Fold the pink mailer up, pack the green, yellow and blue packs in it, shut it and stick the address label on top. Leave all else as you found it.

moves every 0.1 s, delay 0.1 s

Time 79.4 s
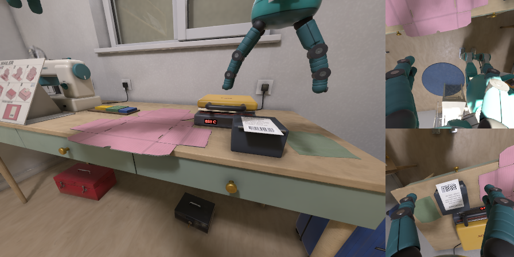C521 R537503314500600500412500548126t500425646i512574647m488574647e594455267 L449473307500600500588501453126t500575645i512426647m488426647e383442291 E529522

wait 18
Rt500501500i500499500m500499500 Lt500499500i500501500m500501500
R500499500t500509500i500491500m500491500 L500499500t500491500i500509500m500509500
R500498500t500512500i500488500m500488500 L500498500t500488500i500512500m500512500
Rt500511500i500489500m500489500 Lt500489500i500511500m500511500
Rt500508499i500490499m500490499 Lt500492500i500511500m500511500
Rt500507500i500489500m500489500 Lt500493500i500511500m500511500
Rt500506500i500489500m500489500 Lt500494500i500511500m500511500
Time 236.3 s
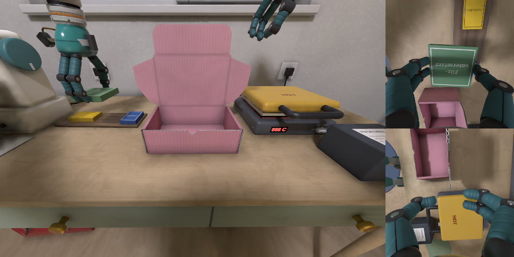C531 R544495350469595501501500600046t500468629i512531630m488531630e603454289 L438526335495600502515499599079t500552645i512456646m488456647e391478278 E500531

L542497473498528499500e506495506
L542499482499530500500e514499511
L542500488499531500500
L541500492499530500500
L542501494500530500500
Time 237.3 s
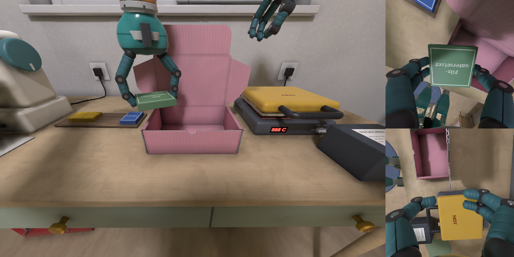C531 R544495350469595501501500600046t500468629i512531630m488531631e602453288 L485525324497600506596501529079t500552645i512456646m488456647e417478293 E500531

L545512503502525499500
L535523502502520500500
L520532502501512500500
L508536501
L501538500
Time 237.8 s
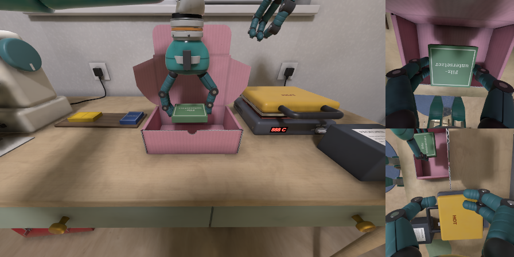C531 R544495350469595501501500600046t500468629i512531630m488531631e602454288 L501538325500600508600500499079t500552645i512456646m488456647e430484295 E500531

L499537500
L499531500
L499522500
L500515500
L500511500
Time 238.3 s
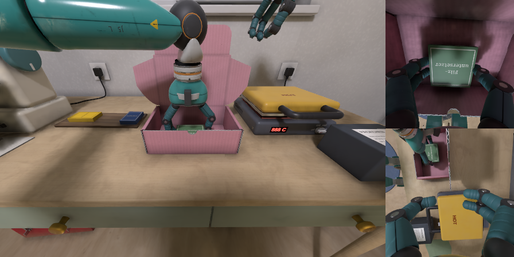C531 R544495350469595501501500600046t500468629i512531630m488531631e602453288 L501553325500600508600500499079t500552645i512456646m488456647e430491293 E500531

L500506500
L500502500500501500500
hold
hold
L500500500
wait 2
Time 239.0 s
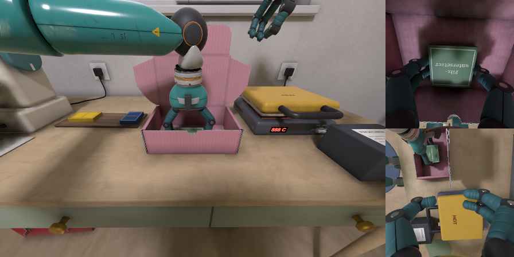C531 R544495350469595501501500600046t500468629i512531630m488531630e602454288 L501554325500600508600500498079t500552645i512456646m488456646e431491293 E500531

hold
L500500500500500500500t500487500i500510499m500511499
L500501500t500495500i500504500m500505500
L500502500t500501500i500499500m500499500
Lt500502500i500498500m500498500
Lt500502500i500497500m500497500
Lt500503500i500496500m500495500
Lt500509500i500488500m500486500
Lt500512500i500486500m500480500
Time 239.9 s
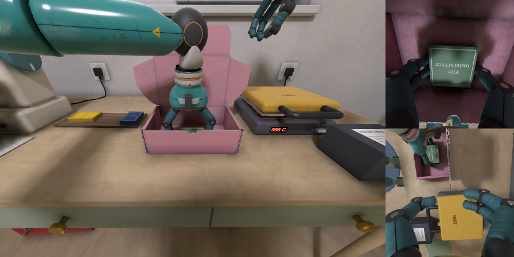C531 R544495350469595501501500600046t500468629i512531630m488531631e602454288 L501554325500600508600500498090t500558645i512450647m488453646e431491293 E500531

Lt500506500m500479499
Lt500501500m500484498
Lt500497500m500491498
Lm500501500
Lt500498500m500507501
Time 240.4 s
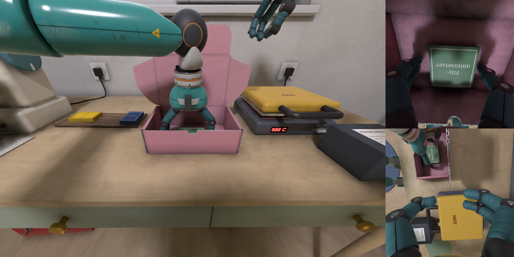C531 R544495350469595501501500600046t500468629i512531630m488531631e602454288 L501554325500600508600500498111t500563645i512440647m488431645e431491293 E500531

Lm500508502
L500499500
L500485500
L500466500m500502500
L500455500m500501500
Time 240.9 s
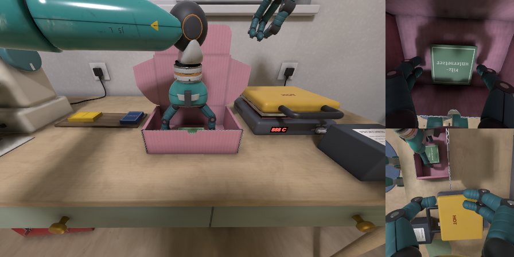C531 R544495350469595501501500600046t500468629i512531630m488531631e602453288 L501547325500600509600500498106t500562645i512439647m488439647e430488294 E500531

L500455499500499500500
L491457499500494500500
L479460499499488500500
L464472497498480499500
L452486496498473500500
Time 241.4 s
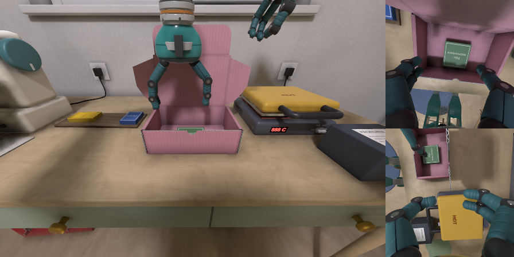C531 R544495350469595501501500600046t500468629i512531630m488531631e602454288 L492526325499600508599500516105t500562645i512439647m488439647e422478295 E500531

L446496497498470500500
L447500499498470500500
L449500501498469500500
L451500503499469500500
L452500505499470500500
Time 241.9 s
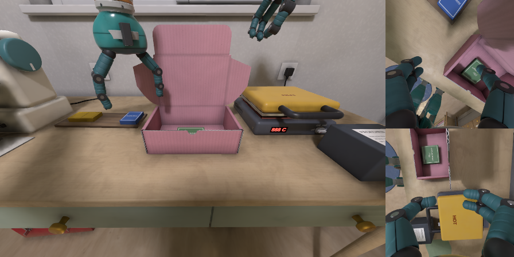C531 R544495350469595501501500600046t500468629i512531630m488531631e603454288 L464525324497600504574500567105t500562645i512439647m488439647e401477285 E500531

L452500507499470500500
L451500509500469500500
L450501512500469500500
L448502517500472500500
L446503522500476501500
